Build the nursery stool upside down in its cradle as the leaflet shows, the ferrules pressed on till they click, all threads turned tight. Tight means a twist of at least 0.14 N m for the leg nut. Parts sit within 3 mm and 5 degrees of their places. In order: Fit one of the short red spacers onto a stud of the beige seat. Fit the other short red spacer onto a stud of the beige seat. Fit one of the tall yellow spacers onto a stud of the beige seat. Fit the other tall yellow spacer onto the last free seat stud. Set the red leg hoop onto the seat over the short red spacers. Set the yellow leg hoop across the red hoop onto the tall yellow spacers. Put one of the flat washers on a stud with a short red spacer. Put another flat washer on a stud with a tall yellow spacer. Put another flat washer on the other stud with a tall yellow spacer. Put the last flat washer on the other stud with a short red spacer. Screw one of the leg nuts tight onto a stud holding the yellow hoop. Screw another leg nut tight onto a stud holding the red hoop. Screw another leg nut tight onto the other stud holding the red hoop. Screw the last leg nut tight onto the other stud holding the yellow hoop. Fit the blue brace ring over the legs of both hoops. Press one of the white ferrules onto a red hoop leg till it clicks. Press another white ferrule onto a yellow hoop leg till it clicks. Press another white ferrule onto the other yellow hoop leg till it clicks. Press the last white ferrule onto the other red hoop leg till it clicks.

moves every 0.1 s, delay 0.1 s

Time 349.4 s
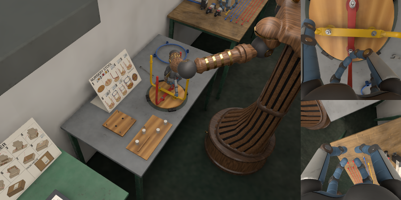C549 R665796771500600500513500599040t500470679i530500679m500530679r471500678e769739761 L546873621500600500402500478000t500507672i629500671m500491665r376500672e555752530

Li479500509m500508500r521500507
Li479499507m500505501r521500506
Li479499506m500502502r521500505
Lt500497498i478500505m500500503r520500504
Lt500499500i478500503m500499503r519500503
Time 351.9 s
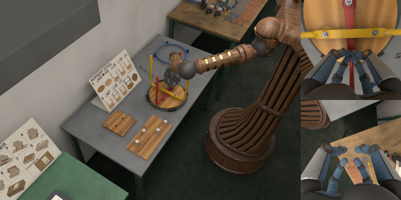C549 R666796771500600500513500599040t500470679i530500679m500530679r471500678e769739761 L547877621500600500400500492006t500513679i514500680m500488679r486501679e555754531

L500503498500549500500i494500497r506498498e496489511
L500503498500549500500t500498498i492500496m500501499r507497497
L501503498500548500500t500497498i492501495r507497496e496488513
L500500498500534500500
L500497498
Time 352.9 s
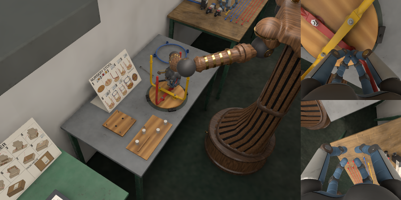C549 R665795771500600500513500599040t500470679i530500679m500530679r471500678e769739761 L546876621500600500414500550006t500512679i513500679m500487679r487500679e554752531

L501500500499451500500
L500500500500451500500e505517496
L500499499500451500500
L501499499500451500500
L501500499500452501500
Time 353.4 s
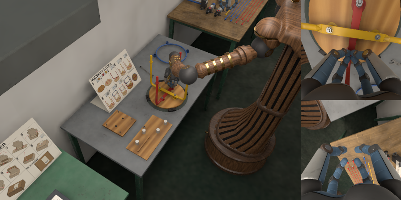C549 R665796771500600500513500599040t500470679i530500679m500530679r471500678e769739761 L546876621501600500409501459006t500512679i513500679m500487679r487500679e558762526

L501500499500452500500e507519497
L500500499500451500500
L500500499500451500500
L501500499500451500500e509521498
L500500499500451500500
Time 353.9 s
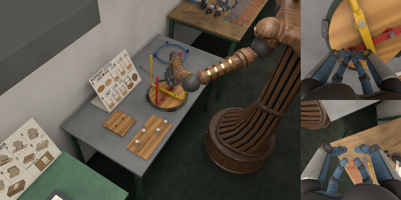C549 R665796771500600500513500599040t500470679i530500679m500530679r471500678e769739761 L547876621501600501480501402006t500512679i513500679m500487679r487500679e563774522

L500499500500452500500
L501500499499452500500e511522500
L501500499499451500500
L500500499500450501500
L501500499500452501500e515525501
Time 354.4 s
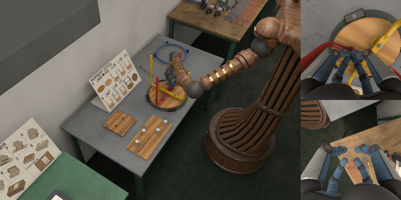C549 R665796771500600500513500599040t500470679i530500679m500530679r471500678e769739761 L546876621501600500568500427006t500512679i513500679m500487679r487500679e570786521

L501503499500469500500
L500506499500491500500
L500505499500519501500
L500504499500541501500m500502499e485479502
L500504499500550500500t500499499i498501499m501503499r502499499e482473504
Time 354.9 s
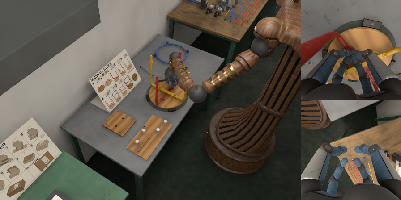C549 R666796771500600500513500599040t500470679i530500679m500530679r471500678e769739761 L547877621500600500589500455007t500513679i513500679m499487679r487500679e573792521

L500503499500553500500t500498498m502504498r503499498e484474505
L500503499500552500500i497502499m503505498r504498498
L500503498500551499500t500497498i496502498m503505498r505498498
L500503498500550499500t500496499m503506498e487477507
L501503498500550500500
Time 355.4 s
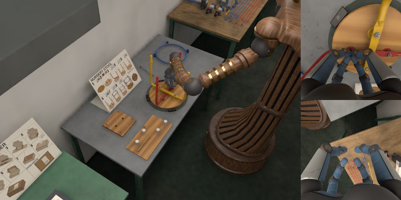C549 R665796771500600500513500599040t500470679i530500679m500530679r471500678e769739762 L546877621500600500514500401006t500513678i513500679m501487679r488500679e565778522

L501503498500550500500
L500503498500550500500e489479510
L500504498500550499500
L500503498500550499500t500500499i499499500m497501499r500501500
L501503498500550500500i498498499m495501498r499502500e492482511
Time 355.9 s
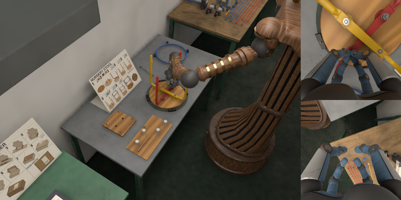C549 R666796771500600500513500599040t500470679i530500679m500530679r471500678e769739762 L546877621500600500428500431005t500512679i513501679m502487680r488499679e559766526

L500503498500550500500i497498499m494500498r499503499
L500503498500550500500t500498500m495501497r501501499
L500503499500550500500t500497500i496502499m498503498e494485511
L500502499500550500500t500496500i496505498m503504499r504497499
L501503499500550500500e495486511
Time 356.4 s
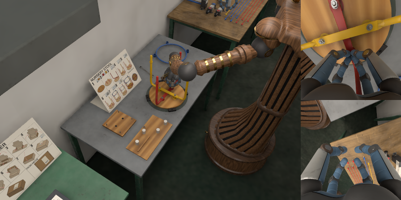C549 R665796771500600500513500599040t500470679i530500679m500530679r471500678e769739762 L546878621500600499402500518007t500513679i512497679m496486678r486502679e555756530

L501503498501550499500
L501502498500543499500t500500498i500503500m505502501r502499499
L500498498500523500500t500499496i500504499m506503500r503498499
L500496498500499500500t500499495i499505499m507504500r504497498e499496502
L500497498500475500500t500498497i498504499m505504498r505498498e501503497
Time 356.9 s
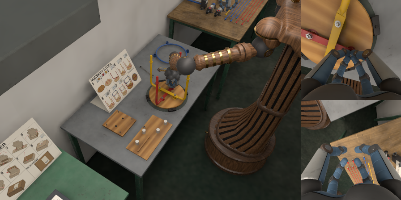C549 R666796771500600500513500599040t500470679i530500679m500530679r471500678e769739761 L547877621500600499442500581006t500513678i513500679m501487680r487500679e553749534

L501499499500459500500t500499501i499500500m499501499
L501500499500453500500t500499502i499498500m497500499r500501500e504515493
L500499499500452500500i499497500m496500499r499501500
L500499499500452500500r499501500e504515495
L501500499500451500500t500499500r499501500
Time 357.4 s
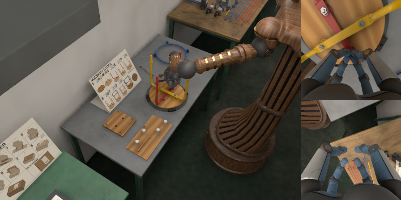C549 R665796771500600500513500599040t500470679i530500679m500530679r471500678e769739761 L546876621501600500402501522006t500513679i514501680m502487679r488499679e555755530

L501500499500451501500
L500500499500451501500e506518495
L501500499500461500500
L500500499500481500500
hold
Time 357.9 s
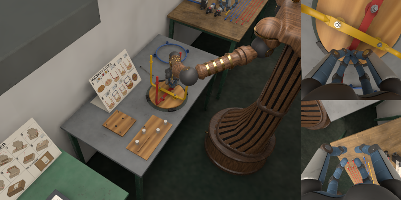C549 R665796771500600500513500599040t500470679i530500679m500530679r471500678e769739761 L546876621500600500421500438006t500513679i514500680m501487679r487499679e558763526

L500499500500500500500
hold
L501499499500491500500
L501499499500471500500e504511498
L500500499500456500500
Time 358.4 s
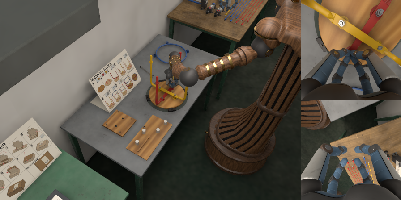C549 R665796771500600500513500599040t500470679i530500679m500530679r471500678e769739761 L547876621501600500428500431006t500513679i514500680m501487679r487499679e559765526

L500500498500452500500e508520495
L501500499500451501500
L501500499500451501500
L501500499500451500500e510522498
L500500499500451500500
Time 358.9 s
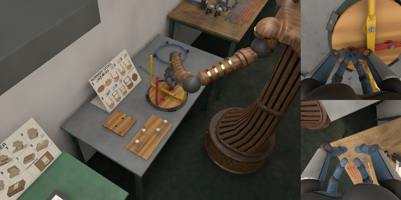C549 R665796771500600500513500599040t500470679i530500679m500530679r471500678e769739761 L547876621500600500510500401006t500513679i514500680m500487679r487499679e564776522

L500500499500452500500
L501500499500451500500e513524500
L500500499500449501500
L500502499500461501500
L501505499500482500500
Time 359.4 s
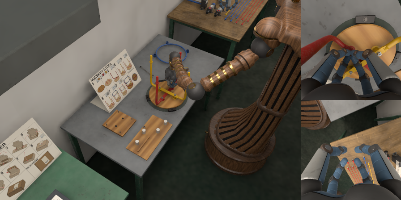C549 R665796771500600500513500599040t500470679i530500679m500530679r471500678e769739761 L546876621500600500587500452006t500513679i513500680m500487679r487499679e571789520

L500505499500508500500e496495503
L500504499500533500500i497500498e487481503
L500503499500547500500t500499500i496500498r502501500e484476504
L500503499500551500500i495500497m500502500
L500503498500551500500t500498500r504501499e486476506
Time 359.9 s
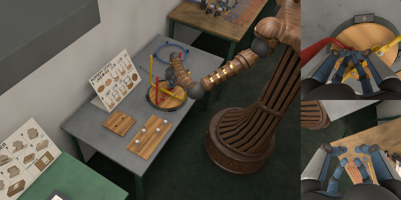C549 R666796771500600500513500599040t500470679i530500679m500530679r471500678e769739762 L547877621500600500572500431006t500513679i513500679m500487679r487500679e569785521

L500503498500551500500t500497499i494500497m501503499r504501498
L500504499500550500500m502503498r505501497e488479507
L500504499500550500500e488478508
L500503498500550499500t500500499i500500501m501501499r500499500e489479509
L500503498500550499500i500501501r500499500
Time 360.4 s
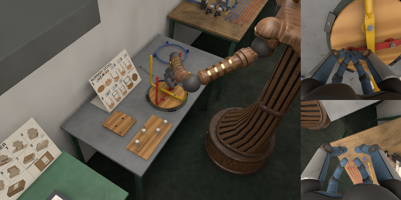C549 R666796771500600500513500599040t500470679i530500679m500530679r471500678e769739762 L546877621500600500485500401006t500512680i512500679m500487679r488501679e562772523

L501503498500550500500t500499498m501502499e491481509
L501503498500550500500i499502500m502503499r500499499
L500503498500550500500t500497499i498502499m502504499r501499499
L500503498500550500500t500496499i497501498m503505498r502498498e493484511
L500503498500550500500
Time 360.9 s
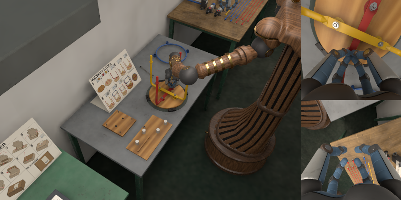C549 R666796771500600500513500599040t500470679i530500679m500530679r471500678e769739762 L547878621500600500411500454007t500513678i513500680m499487679r487500679e557762528

L500503498500551499500t500499500i499499499m501501499r501500500e494485511
L500503498500550499500i497499499r502502501
L500503498500550500500i496498498m500502499r503502501e495486511
L500503498500549500500t500498500i495499498m501504498r504503500
L500503498500548500500i494500497m502505498r505502499e496488511
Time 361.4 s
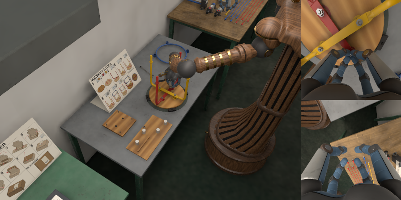C549 R665796771500600500513500599040t500470679i530500679m500530679r471500678e769739762 L547878621500600500411500546007t500513679i513499679m499486679r487500680e554752533

L500500498500534500500t500497499i494501497m503506498r506501497
L500497498
L500497498501489500500
L500498498501467500500t500499499i501500500m500499500r500499499e502508495
L501499498500456500500m500499500
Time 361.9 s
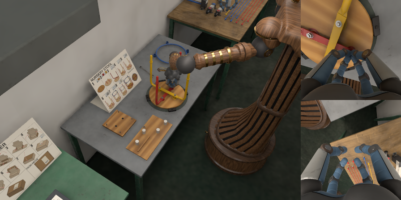C549 R665796771500600500513500599040t500470679i530500679m500530679r471500678e769739761 L546877621500600500435500576004t500513680i512500679m500489679r488501680e553748534

L501499499500452500500r500499499
L500500499500451500500e504515494
L500500499500451500500i499500500
L501500500500451500500
L501500499500451500500e505516495
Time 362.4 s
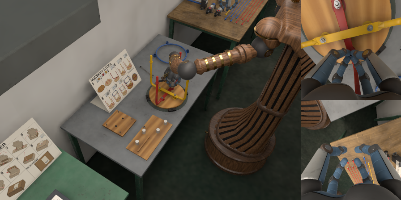C549 R665796771500600500513500599040t500470679i530500679m500530679r471500678e769739761 L546876621500600500400500496006t500513679i513500679m500487679r487500680e556756529

L500500499500452500500
L501500499500452500500
L500500499500451500500e506518496
L500500499500451500500
L500499499500451500500
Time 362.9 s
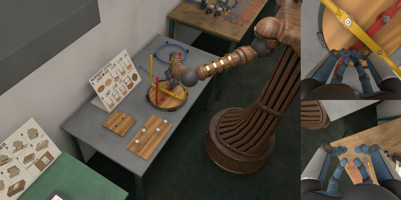C549 R665796771500600500513500599040t500470679i530500679m500530679r471500678e769739761 L547877621501600500445501416006t500513679i513500679m500487679r487500680e559765525

L501500499500451500500
L501500499499452500500e508520498
L501500499499452500500
L500500499500451501500
L501500499500451501500e512523498
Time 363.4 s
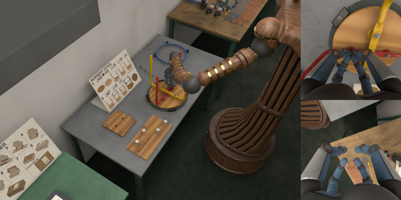C549 R665796771500600500513500599040t500470679i530500679m500530679r471500678e769739761 L547877621501600500536500407006t500513679i513500679m500487679r487500680e564777522

L501499499500451500500
L500500499500452500500e513523501
L500504499500469500500
L500506500500491501500
L501505499500518501500
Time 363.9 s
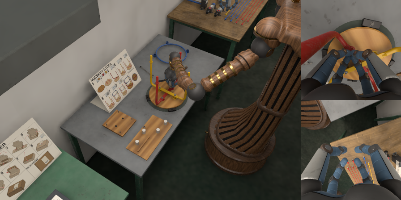C549 R665796771500600500513500599040t500470679i530500679m500530679r471500678e769739761 L546877621500600500593500464006t500513679i513500679m500487679r487500680e571789521

L501504499500541500500r502500499e487480503
L500503499500550500500t500499499i499501499m501502499r503500498e484475505
L500503498500551500500i498502499m502503499r504500497
L500503498500550500500t500498498i497503499m502504498r505499497e487477506
L500503499500550500500i496503499m503504498r505499497
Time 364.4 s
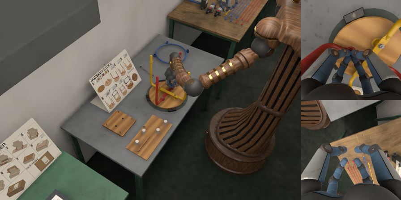C549 R665796771500600500513500599040t500470679i530500679m500530679r471500678e769739762 L547878621500600500551500414006t500513679i513500679m500487679r487500679e566780522

L500503498500550499500t500497499i495502499m502505497r506499498
L500503498500550499500e489479509
L500503498500551500500
L500503498500550500500
L500504498500550500500e492483510
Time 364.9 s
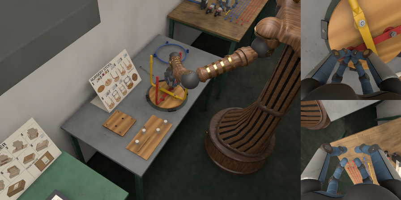C549 R666796771500600500513500599040t500470679i530500679m500530679r471500678e769739762 L547878621500600500460500409005t500512679i513501680m501488678r488500679e560767525

L500504498500550500500e492482511
L500504498500550500500t500499500i499499498m497499501r500500499e493484511
L500504498500550500500m496498502e493483512
L500504498500550500500i500499498m495498502r500501499
L500503498500550500500i498500498r502501499
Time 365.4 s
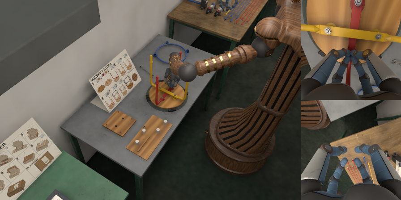C549 R666796771500600500513500599040t500470679i530500679m500530679r471500678e769739762 L547878621500600500402500479006t500512679i513499679m499487679r487500679e556757530

L501503499500550500500i497501498m500502499r503501499
L501503498500550499500i497502499m504505497r504501499e495486513
L501502498500549499500
L501501498500543500500i499501502m506504497r502498500
L500498498500526500500t500497498i497501501m507506496
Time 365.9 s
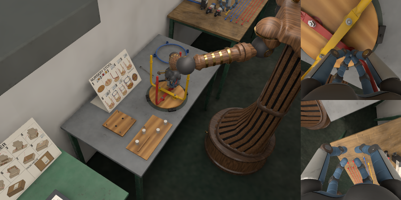C549 R666796771500600500513500599040t500470679i530500679m500530679r471500678e769739761 L547878621500600500426500567008t500513680i513500678m498485680r487501679e553749535

L500496497t500496497i496501500m508508495r503497499
L500497498t500496496i495501499m504506496
Lt500498499i498500499m499501500r502500499
Lt500500501i499499498m497500501r500501499
Lm497499501r500502500
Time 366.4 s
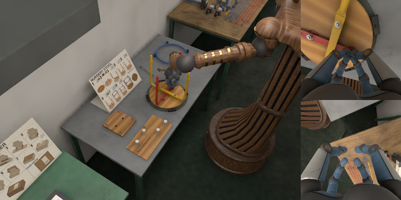C549 R665796771500600500513500599040t500470679i530500679m500530679r471500678e769739761 L546877621500600499443501582004t500512678i513502681m503489678r488498679e553747535

L501499499500496500500r500501500
L501499499500478500500e501505498
L500500499500461500500
L500500499500454500500e503513494
L500500498500453500500
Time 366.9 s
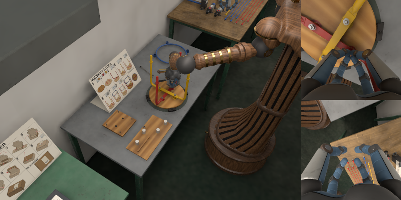C549 R665796771500600500513500599040t500470679i530500679m500530679r471500678e769739761 L547877621500600499420501560006t500512679i513500680m501487679r487499680e553749534

L501500499500453500500
L501500499500452501500e504514494
L501500500500452501500
L500499499500451500500
L500500499500451500500e505516494
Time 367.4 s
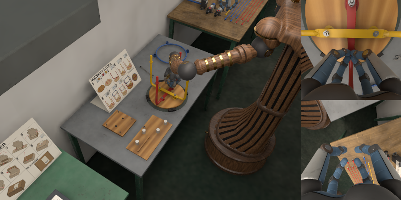C549 R665796771500600500513500599040t500470679i530500679m500530679r471500678e769739761 L547877621500600500404500472006t500512679i513500680m501487679r487499680e556757529

L500500499500452500500
L501500499500452500500
L500499499500451500500e507519495
L501499499500451500500
L501500499500451500500
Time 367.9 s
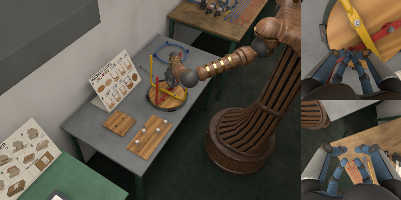C549 R665796771500600500513500599040t500470679i530500679m500530679r471500678e769739761 L546877621501600500467501406006t500512679i513500680m501487679r487499680e560766525

L500500499500451501500e509521497
L500500499500452501500
L501500500500452500500e510522498
L501500499500451500500
L500500499500451500500e512524500
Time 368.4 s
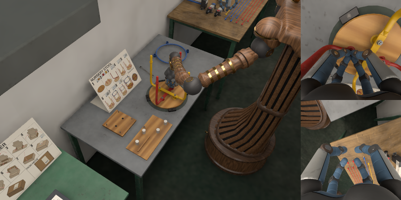C549 R665796771500600500513500599040t500470679i530500679m500530679r471500678e769739761 L547877621500600501557500418006t500512679i513500680m501487679r487499680e565778521

L501501499500456500500
L501504499500474500500
L500506499500497501500
L500504499500524501500m499501500r501501499e491487505
L500504499500544500500i497499499r502501499e485477506
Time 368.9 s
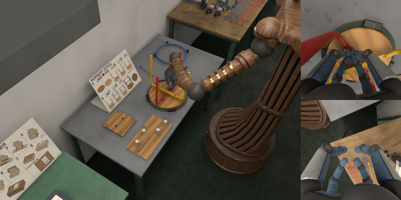C549 R666796771500600500513500599040t500470679i530500679m500530679r471500678e769739761 L547878621500600500593500464006t500513679i513501679m501487679r487500679e570788521

L500503499500550500500t500499499i496499498m499502500r503501498e485476507
L500503498500550500500i495499498r504500498
L500503499500551500500t500498498i494499498m501502500r505499498
L500503498500551500500i494500497m502502499r505498498e488478509
L500503498500550499500
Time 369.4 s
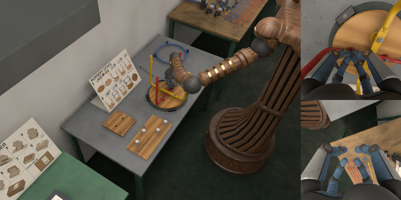C549 R665796771500600500513500599040t500470679i530500679m500530679r471500678e769739762 L547878621500600500530500405006t500513679i513499679m499488680r487501679e563775523

L500503498500550499500
L500503498500550500500t500500501i500502500m501501499r501499500e490479511
L500503498500550500500t500500502m502501499
L500503499500550500500t500499502i499503499m502502498r501499499
L501503498500550500500i497503498m502502498r502498498e493484511
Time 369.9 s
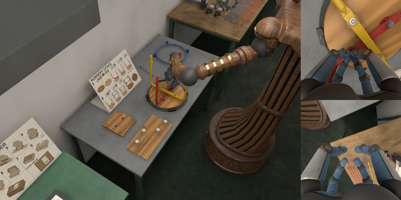C549 R666796771500600500513500599040t500470679i530500679m500530679r471500678e769739762 L546878621500600500440500420006t500513679i514500680m500487679r487500680e558763527

L501503498500550500500t500497499i495503498m502503498
L501503498500550500500t500496497i494502498m501504499r503499498
L500503498500550499500e494485513
L501503498500549499500
L500503498500548500500t500498497i499498499m499501500r502501501
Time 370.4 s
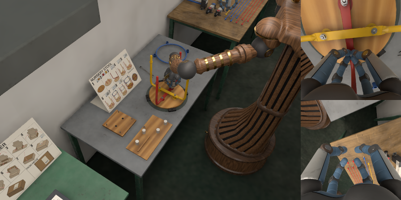C549 R666796771500600500513500599040t500470679i530500679m500530679r471500678e769739762 L547878621500600500400500502006t500513680i513501679m500487679r487499679e555754532

L500503498500548500500t500497496i498497499m499501500r503502501e496489512
L500503498500548500500t500496495i498496498r504502500
L500502498500542500500t500496497i496497498m501502499r505502499
L500498498500524500500t500497499i495499498m503503498r506500497
L500496498500502500500t500499502i495502498m505504498r506498495e501503497
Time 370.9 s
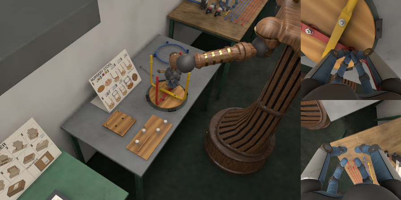C549 R666796771500600500513500599040t500470679i530500679m500530679r471500678e769739762 L547878621500600499437501578005t500511676i513497679m498487680r487502681e553747536

L500497498501478500500t500502503i500503500m502501500r501498498e505520488
L500499498501460500500t500502502
L500499498500453500500
L500499499500452500500
L501500500500451500500m500500499
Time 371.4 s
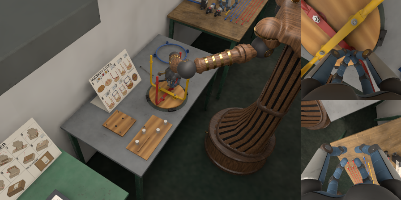C549 R665795771500600500513500599040t500470679i530500679m500530679r471500678e769739761 L546877621500600500409500542005t500512679i513500679m500487680r487500680e555754530

L501500499500451500500e505516496
L501500499500451500500
L501500500500451500500
L500500499499452500500m500501500
L500500499499452500500e506517497
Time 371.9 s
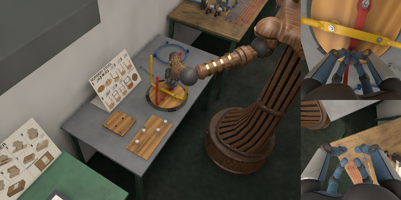C549 R665796771500600500513500599040t500470679i530500679m500530679r471500678e769739761 L547877621501600500413501450006t500512679i513500679m500487679r487500680e559764526

L500500499500451501500
L500499499500451501500
L501500499500451500500e510522497
L501500500500451500500
L501500499500452500500
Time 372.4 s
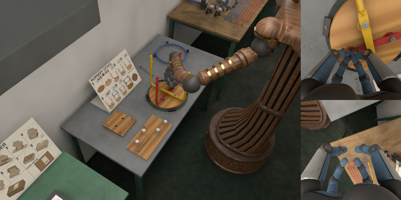C549 R665796771500600500513500599040t500470679i530500679m500530679r471500678e769739761 L547877621500600500490500401006t500512679i513500679m500487679r487500680e564775522

L501500499500451500500e511523498
L500500499500450500500
L500500499500449501500
L501500499500449501500e515526502
L501501499500461500500
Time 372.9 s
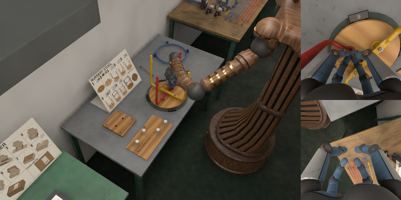C549 R665796771500600500513500599040t500470679i530500679m500530679r471500678e769739761 L546877621500600500576500435006t500512679i513500679m500487679r487500680e571789520

L500505499500482500500
L500506499500508500500
L500504499500533500500i498500500e488482503
L500503499500548500500i497500499m500502499r503500499e483474503
L500503499500552500500t500499500i496500499r504500498
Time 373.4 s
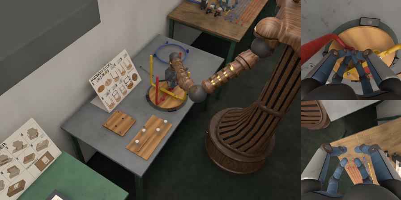C549 R666796771500600500513500599040t500470679i530500679m500530679r471500678e769739762 L547878621500600500584500445006t500513679i514500679m500487679r486500680e573791521

L500503499500552500500i495501498m501503499r505500497e484475505
L500503498500551500500r507499496
L500504498500550500500t500498499i494501497m502504498r507499496
L500503499500550500500e487477508
L500503498500551500500
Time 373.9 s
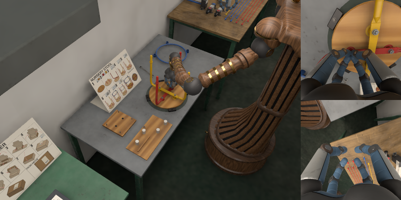C549 R666796771500600500513500599040t500470679i530500679m500530679r471500678e769739762 L547878621500600500503500400005t500512679i513500679m500487679r488500679e565778522

L500504498500550499500
L500504498500550499500t500500499i499500499m499500500r499500501e490480510
L500503498500550500500e490478510
L500503498500550500500r499500502
L500503498500539500500t500499500i498501499m501502499r501499501
